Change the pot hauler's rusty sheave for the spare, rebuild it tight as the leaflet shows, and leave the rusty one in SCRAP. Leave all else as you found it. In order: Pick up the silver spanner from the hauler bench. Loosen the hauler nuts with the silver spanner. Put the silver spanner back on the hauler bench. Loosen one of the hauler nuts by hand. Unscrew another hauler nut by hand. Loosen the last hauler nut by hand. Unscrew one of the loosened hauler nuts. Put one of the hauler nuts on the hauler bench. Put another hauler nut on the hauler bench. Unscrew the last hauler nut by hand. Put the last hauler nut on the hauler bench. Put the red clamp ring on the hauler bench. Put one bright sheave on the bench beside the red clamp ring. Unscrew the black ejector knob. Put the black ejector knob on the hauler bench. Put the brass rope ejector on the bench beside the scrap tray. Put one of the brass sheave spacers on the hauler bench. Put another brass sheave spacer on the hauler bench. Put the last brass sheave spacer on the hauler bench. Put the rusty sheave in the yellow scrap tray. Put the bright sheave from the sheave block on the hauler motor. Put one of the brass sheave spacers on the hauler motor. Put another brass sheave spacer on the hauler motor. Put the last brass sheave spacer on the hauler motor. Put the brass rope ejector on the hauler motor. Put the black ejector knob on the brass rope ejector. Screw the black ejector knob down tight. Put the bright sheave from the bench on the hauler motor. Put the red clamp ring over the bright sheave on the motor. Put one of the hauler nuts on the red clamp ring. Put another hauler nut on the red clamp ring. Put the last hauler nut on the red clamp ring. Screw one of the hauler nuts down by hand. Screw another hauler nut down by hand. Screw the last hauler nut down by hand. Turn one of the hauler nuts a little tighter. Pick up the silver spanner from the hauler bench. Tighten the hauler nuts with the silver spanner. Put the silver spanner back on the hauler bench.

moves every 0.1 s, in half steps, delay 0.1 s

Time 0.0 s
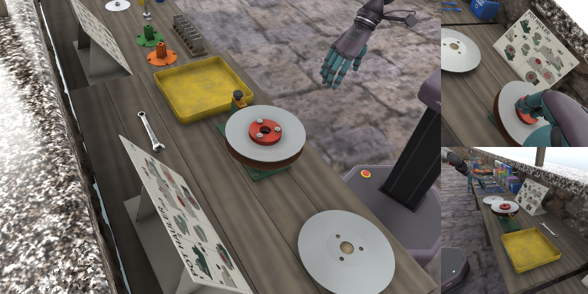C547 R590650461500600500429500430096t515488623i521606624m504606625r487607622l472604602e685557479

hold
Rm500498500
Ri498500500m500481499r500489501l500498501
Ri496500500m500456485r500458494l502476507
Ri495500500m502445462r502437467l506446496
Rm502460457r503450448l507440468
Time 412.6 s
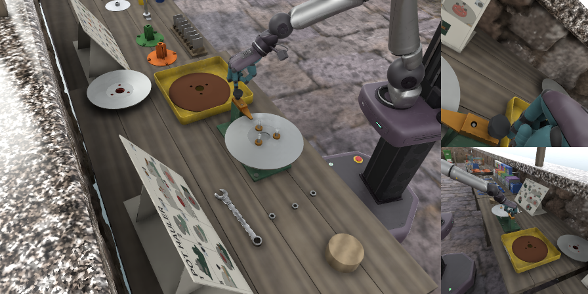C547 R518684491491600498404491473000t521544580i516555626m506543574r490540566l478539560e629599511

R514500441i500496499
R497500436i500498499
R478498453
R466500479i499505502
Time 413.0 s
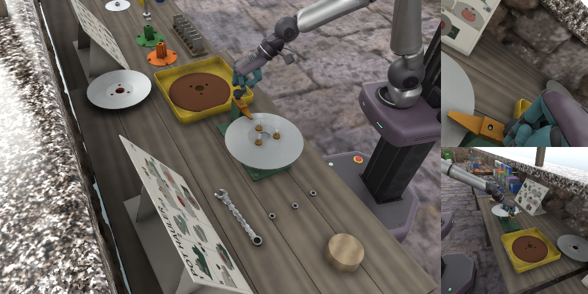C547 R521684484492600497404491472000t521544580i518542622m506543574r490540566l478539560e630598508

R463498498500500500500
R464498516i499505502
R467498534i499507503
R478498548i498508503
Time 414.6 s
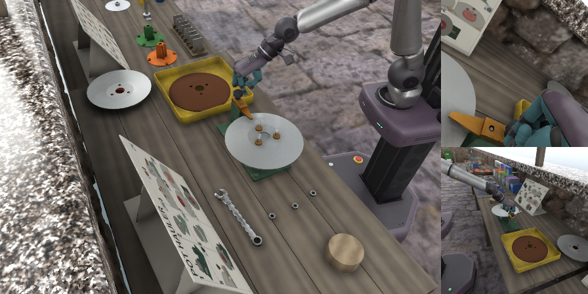C547 R521685484492600498404491472000t521544580i518542622m506543574r490540566l478539560e630598508

R463498498
R462498517
R465498532i499506502
R474498549
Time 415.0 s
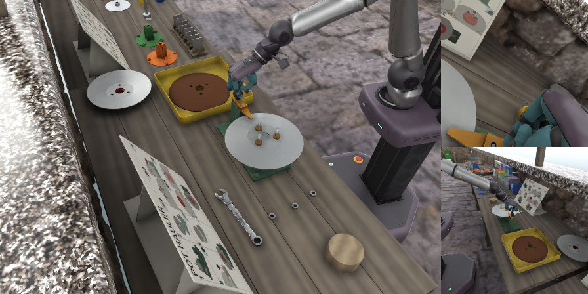C547 R516685480492600497404492472000t521544580i519541621m506543574r490540566l478539560e625601507

R489498563
R508502557i500495499
R525500540i501490497
R534500521i502489496
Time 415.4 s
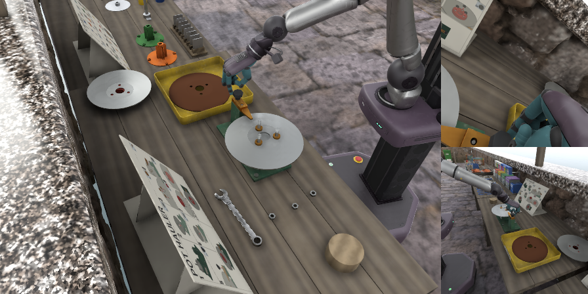C547 R514685489492600498404491473000t521544580i516552626m506543574r490540566l478539560e625601511

R541500503i502490496
R540500485i502491496
R535498470
R523498457i500498499
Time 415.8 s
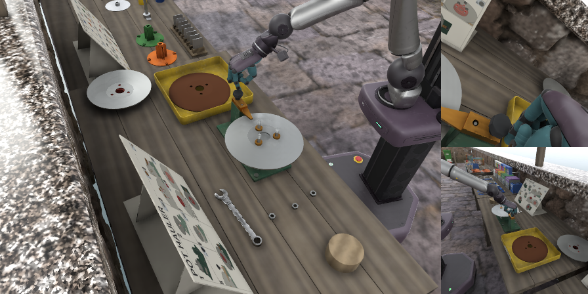C547 R518685491491600498404491473000t521544580i518544623m506543574r490540566l478539560e629599511

R508500454i499500500
R493500461
R480500467
R471498483i500499500
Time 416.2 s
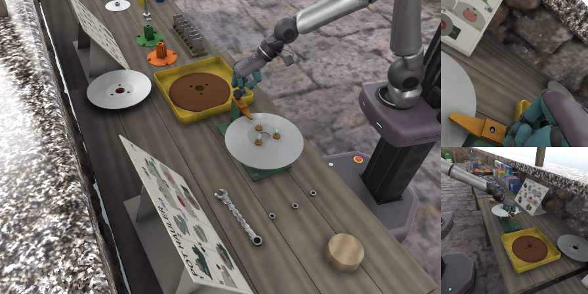C547 R521685483492600498404491472000t521544580i519540621m506543574r490540566l478539560e630599508

R465498498
R464498514
R469498532
R475498541i499503502
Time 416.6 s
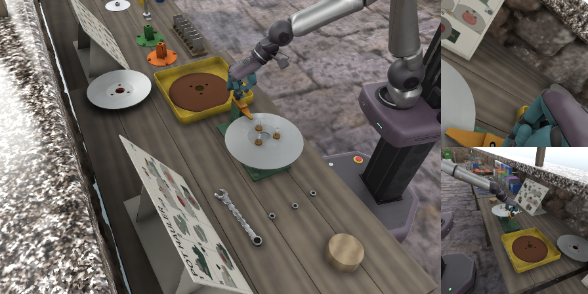C547 R516685480492600497404492472000t521543580i520534618m506543574r490540566l478539560e625601507

hold
Ri499505503
R489496541i498510505
Ri499507503
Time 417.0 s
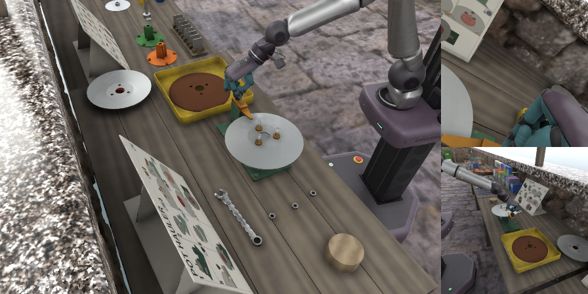C547 R515685480493600496404492472000t521543581i520533617m506543574r490540566l478539560e624601508

Ri498512505
Ri498510505
R492496550i497513507
R495496564
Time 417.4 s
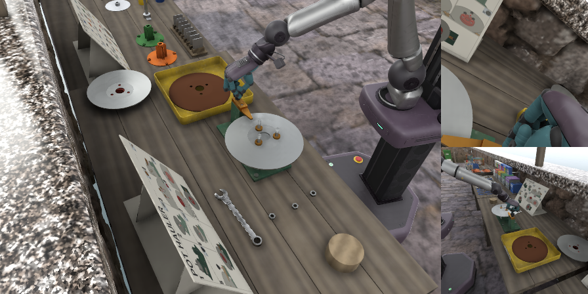C547 R514685480492600496404491472000t521544580i519536618m506543574r490540566l478539560e624601508

R510504567
R527504538i500499499
R537498514i500499499
R539498501i499502501
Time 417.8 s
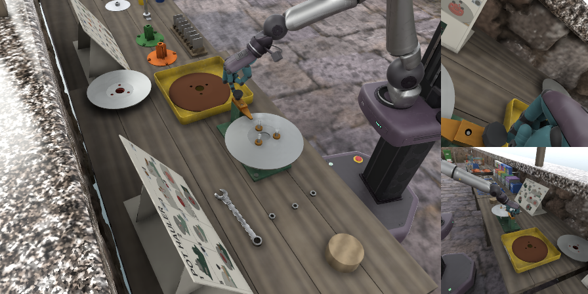C547 R515685490492600497404491473000t522544580i517550625m506543574r490540566l478539560e626600512

R539500489i500496499
R534500472i501493498
R527502457i502490497
R513502443
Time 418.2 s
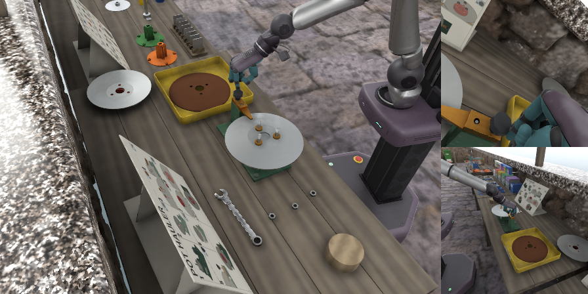C547 R520685490492600498404491473000t522544580i518546624m506543574r490540566l478539560e630599510

R493500448
R478500465i499504501
R468498481
R464498500i498507502
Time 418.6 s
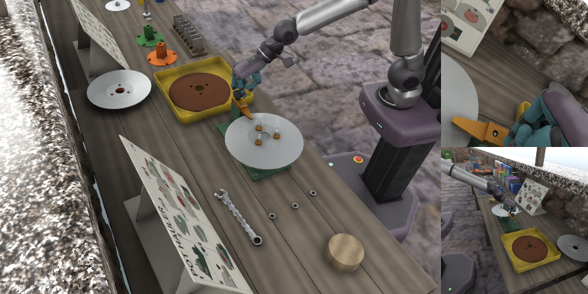C547 R520685482492600498404492472000t521544580i519541622m506543574r490540566l478539560e629599508

R464498516
R467498532
R476498549
R490500563i498507503
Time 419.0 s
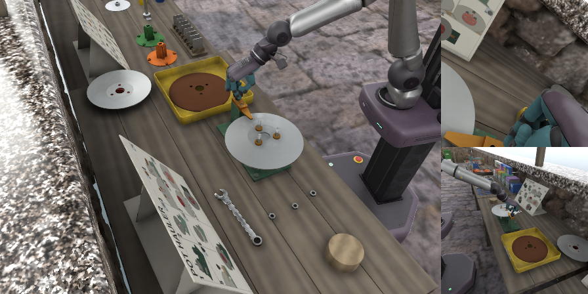C547 R515685480492600497404492472000t522544580i518542621m506543574r490540566l478539560e625601507

R510504557i500497499
R525502540i501492497
R534500521i501490497
R539500505i502490497
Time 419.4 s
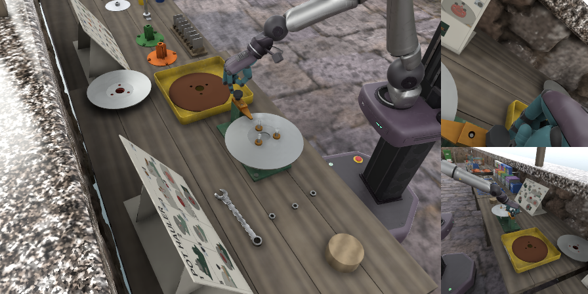C547 R514685489492600498404491473000t522544580i516552625m506543574r490540566l478539560e625601511

R540500487i502489496
R537500469i502489496
R525500455i501493497
R510500452
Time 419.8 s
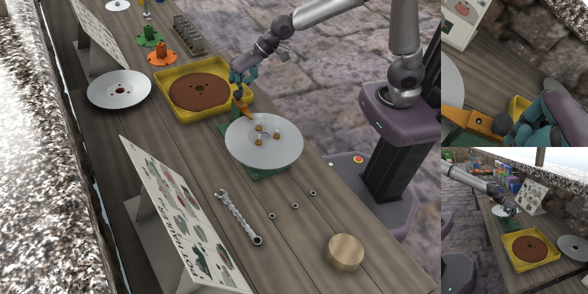C547 R520685488492600497404491473000t522544580i519540621m506543574r490540566l478539560e630599510

R493500461
R480498469i500502501
R473498482i499506503
R465498498i498508503
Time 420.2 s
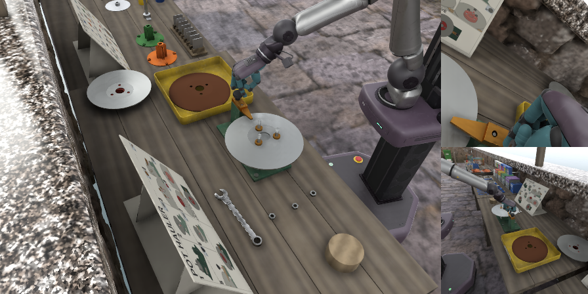C547 R520686482492600498404491472000t521544580i519539621m506543574r490540566l478539560e629599508

R464498516
R467498534i499505502
R478498550i499504501
R492500560i499504501
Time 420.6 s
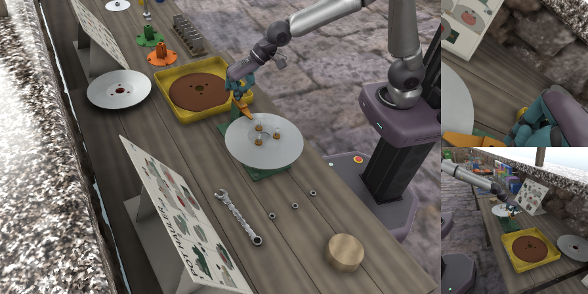C547 R515685480492600497404491472000t521543581i518545623m506543574r490540566l478539560e624601508

R510502557i499502500
R528502542i500498499
R537500524
R541500505i500497499
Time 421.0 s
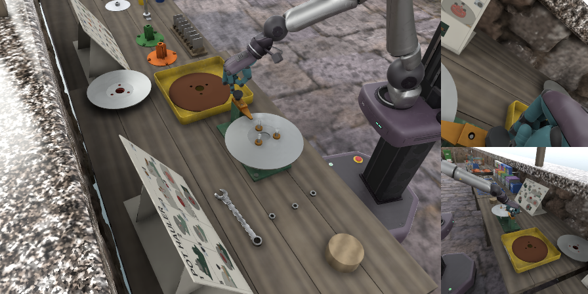C547 R514686489492600498404491473000t522544580i517552626m506543574r490540566l478539560e625601511

R540500487i500497499
R535500470
R527500455
R514500443
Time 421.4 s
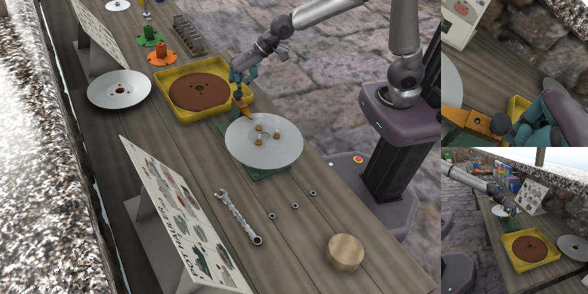C547 R519685491491600498404491473000t522544580i517549625m506543574r490540566l478539560e629599511

R503500435
R492500430
R481500434
R473500440i500501500
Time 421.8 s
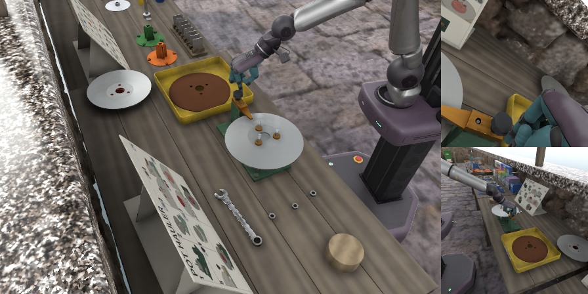C547 R519685491491600500403491476000t521544580i518545623m506543574r490540566l478539560e629599509

R463496464i498508504
R456502516i498511505
R475502545i499506502
R493498556i498508503
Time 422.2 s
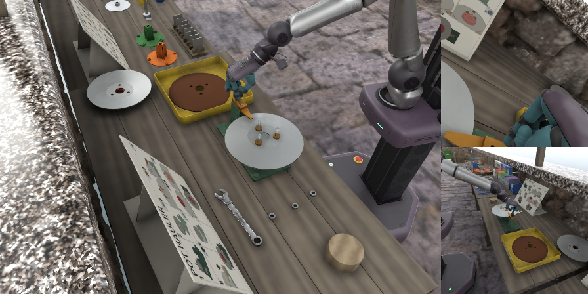C547 R515686480492600497404492472000t521543581i518541622m506543574r490540566l478539560e625601507

R503498564
R515500566i498508503
R523502565i498508502
R530502558
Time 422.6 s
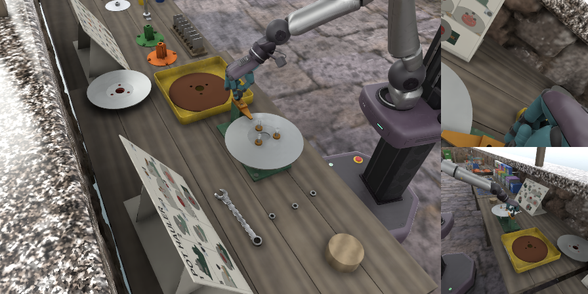C547 R516685483492600496405491471000t521544580i517557627m506543574r490540566l478539560e626600511

R541504513i499496499
R538498471i500498500
R532498462i500499500
R537500457i500498499
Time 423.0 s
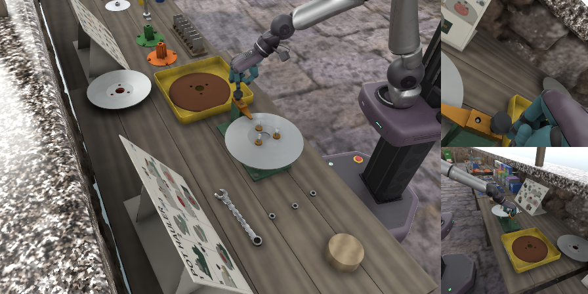C547 R519685491491600498404491473000t521544580i516555627m506543574r490540566l478539560e629599512

R539492453i500495499
R535476453i501493498
R526462453i501489498
R518450452i502484496
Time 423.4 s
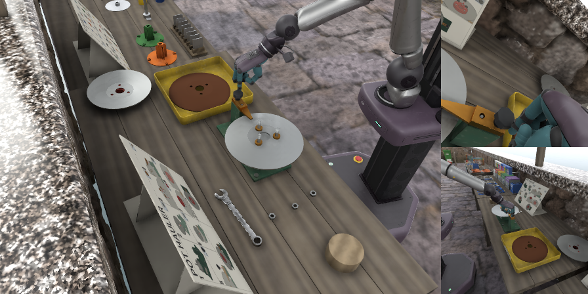C547 R523685491491600499403491477000t521544580i515564628m506543574r490540566l478539560e634597509

R514452453i502486496
R502474498i501495498
Ri500501500
hold
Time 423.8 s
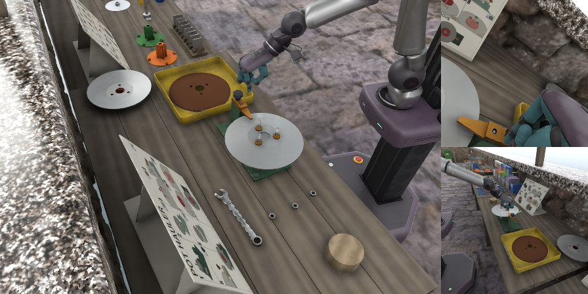C547 R525678483492600498404491472000t521544580i518545623m506543574r490540566l478539560e636596508

Ri500502501
hold
hold
Ri499502501
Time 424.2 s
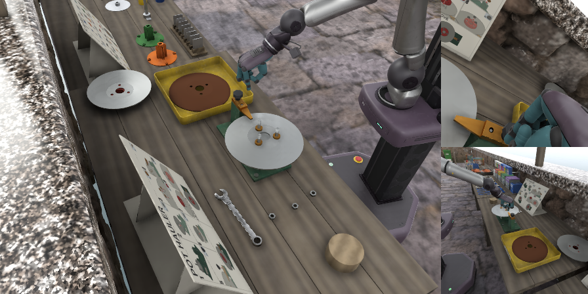C547 R525678484492600498404491472000t521544580i518546624m506543574r490540566l478539560e636596508

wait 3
Rt499501502i499504501m500500501
Rt499499515i498518504m499501511
Rt497483537i499537505m499513534
Rt495454541i503548501m499544547l501500500
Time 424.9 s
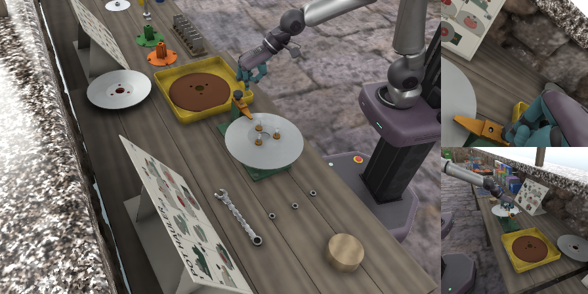C547 R525678484492600498404491472000t520544590i516556627m505543582r490540566l478539560e636596509

Rt496450526i505537498m501557536
Rt497461505i504525495m501545515
Rt499482497i505512497m501524501
hold
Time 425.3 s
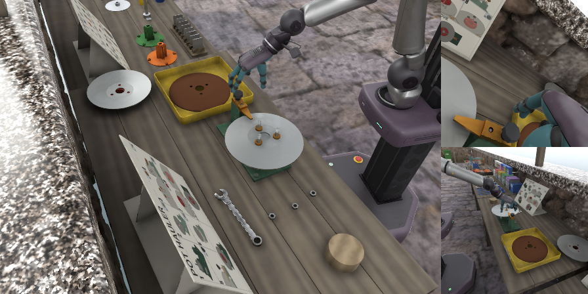C547 R525678484492600498404491472093t516492624i521601626m506600626r490540566l478539560e636596509

hold
hold
R500478502t500511501i500488501m500488500
R500460502500496500500
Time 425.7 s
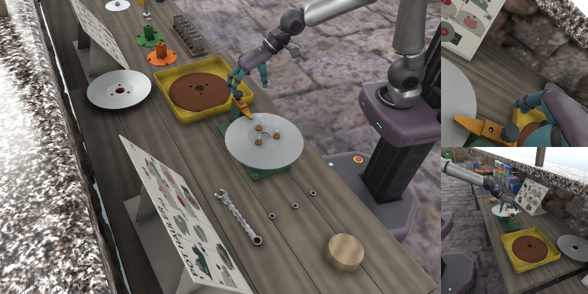C547 R525678484492600498404492472096t515490624i524602625m506603625r490540566l478539560e636596508

R500450502502486500500t500514501i500488500m500488500
R500456502502474498500t500512500i500490499m500488500
R490470504502464498500t500513500i500489500m500488500
R478482504501456496500t500513500i500488500m500488500
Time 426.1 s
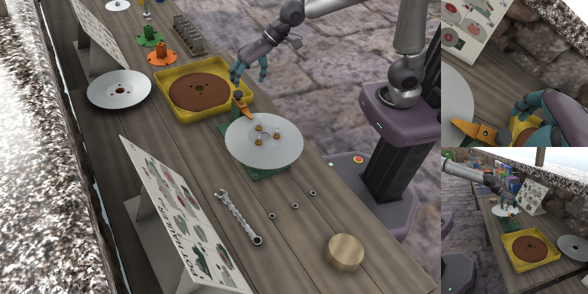C547 R525672484493600498407492465066t515506624i524587625m506587625r490540566l478539560e637596509

R468490503503454495500t500507500i500497500m500498500r500500499l501500499
R464494504503452495500t501522497i499489499m500490498r500500498l501500498
R466500504504452497500t500501500i500498500m500498500r500501500l501500500
R470506503501452496500t501519496i499487498m500487498r500501499l500500499
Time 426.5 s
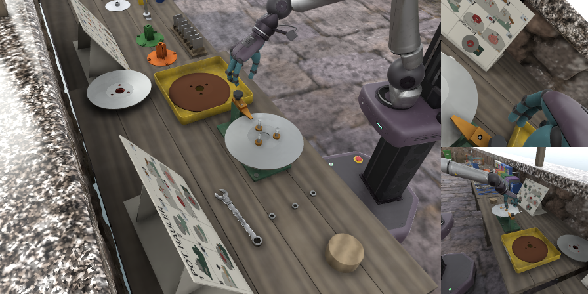C547 R519670484496600498420496441036t516524623i523575625m506576624r490540565l479539559e627600516

R480516501501452496500t499492501i500502500m500501501r500500501l500500501
R488526502503454495500
R496530501504456497500
R498532500504460497500
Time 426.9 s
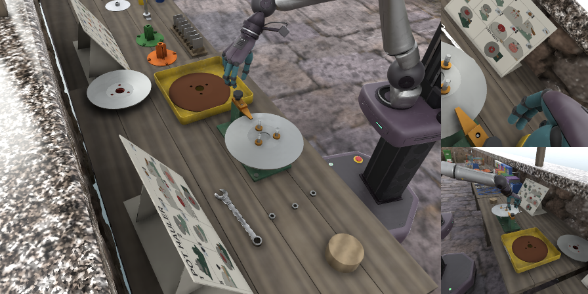C547 R516674485499600499437499422043t515518624i523576625m506576625r490540566l479539560e618606520

R500528500502468498500
R500524500500476498500
R502516502
hold
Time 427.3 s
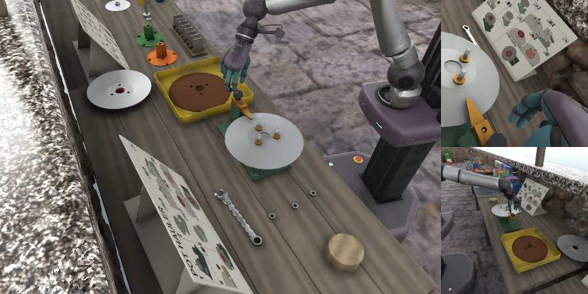C547 R516677485500600500449500414045t515517624i523576625m506577625r490540566l479539560e614609522

hold
hold
R502500500
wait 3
R502498500
hold
hold
R502500500502506500500
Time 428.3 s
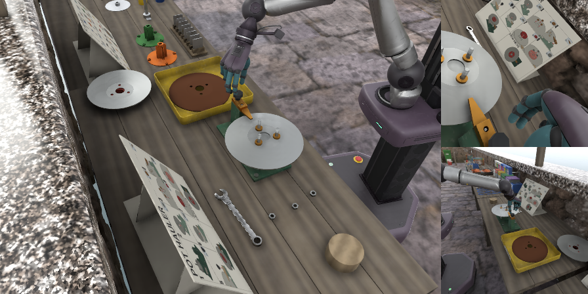C547 R516678484500600500450500413045t515517624i523576625m506577625r490540566l479539560e613609523

R504504499502514500500
R504508499500526500500
R504508499500534500500
R504508499500536500500
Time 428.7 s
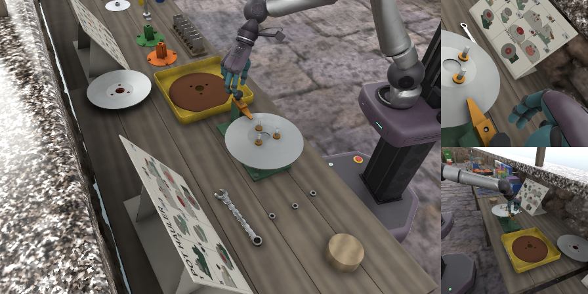C547 R516679484500600500443500418045t515517624i523576625m506577625r490540566l479539560e614608522

R502510500500532500500
R502516500500524500500
R502524502500516500500
R502528500
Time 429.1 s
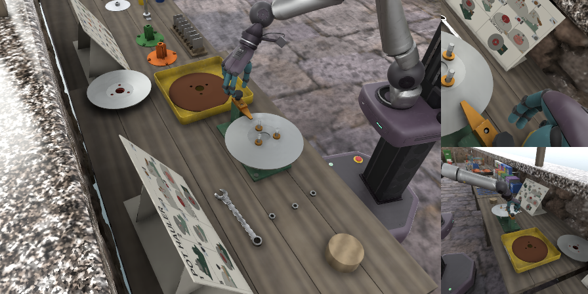C547 R517682484501600500430500429045t515517624i523576625m506577625r490540566l479539560e617606519

R502530502
hold
R502512502
hold
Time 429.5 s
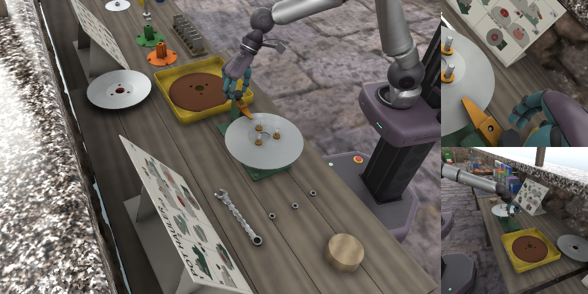C547 R517685484501600500429500430045t515517624i523576625m506577625r490540566l479539560e617606519

hold
hold
Rt500507500i500495500m500494500
Rt500513500i500489500m500488500
Rt500513500i500489500m500488500
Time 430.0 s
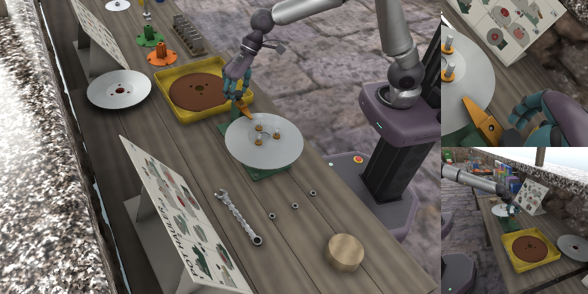C547 R517686484501600500429500430038t515520624i523574625m506573625r490540566l479539560e617606519

Rt500499500i500489500
Ri500496500m500500499
Rt501514497i500497499m500494498r500500499
Rt504536488i498490496m500486494r500500497l500500498
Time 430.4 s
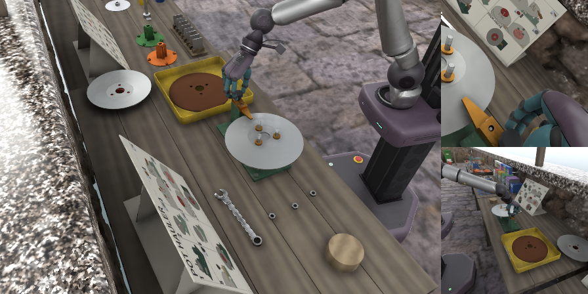C547 R517686484501600500429500430029t515521625i524564626m506566625r490540566l479539560e617606519

Rt505542483i498485494m499483492l501500497
Rt505542482i498483494m499481492r500500497
Rt505545479i497481493m499479490r500500497l501501497
Rt506548474i497479491m500477488r500500497
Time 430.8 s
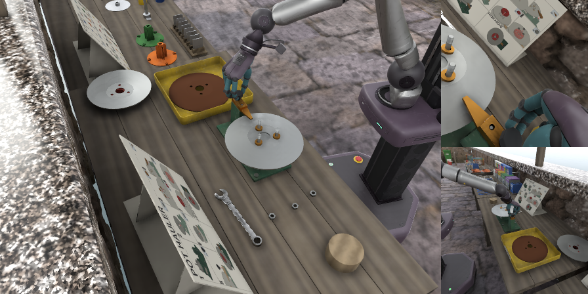C547 R517686484501600500429501430024t515526625i524564625m505565625r490540562l479539556e617606519

Rt507550472i497477490m500476487r500500497l500500498
Rr500501497l500500498
Rl500500498
R500498498500500502500
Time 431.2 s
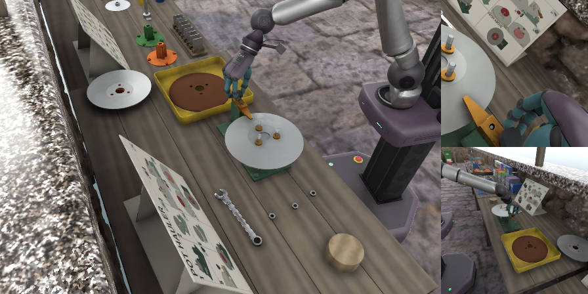C547 R517686484501600500429501430022t515527624i527562624m504566625r490540559l479540554e617606519

Rt507549473i493482492m501475487r500501498l500501498
Rt507548474
Rt507547475m500476488
Rr500501499l500501499
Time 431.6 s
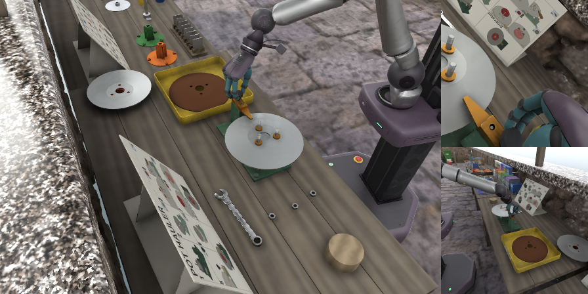C547 R517686484500600500429500430023t515526624i525563624m508566625r490541557l478541552e617606519

R500498498500502500500t507547476i496481492m497477489
R498498500500508500500
R498498500500516500500
R496498501500526502500
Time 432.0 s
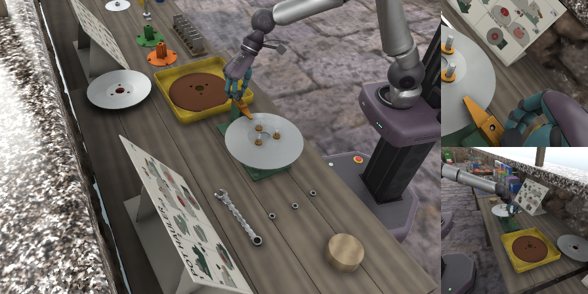C547 R517686484501600500428501431023t514526624i525562624m505566625r490542556l478542551e617606519

R494498501500536502500t509548475m500476488r499501499
R494498503500544502500
R494498503500548502500
R494498501500550502500
